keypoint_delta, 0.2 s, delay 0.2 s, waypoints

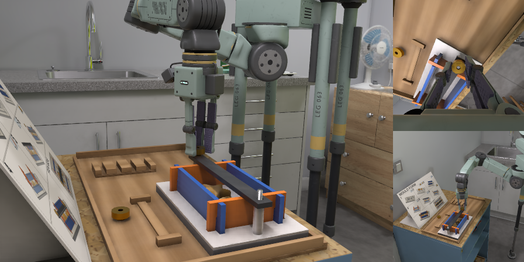R 7 197 753, 0 100 0, 62 0 78, 27. Base. Camera 1095, 0 22 98, 100 -2 0

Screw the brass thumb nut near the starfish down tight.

R500499499519500482480500518 B500500500
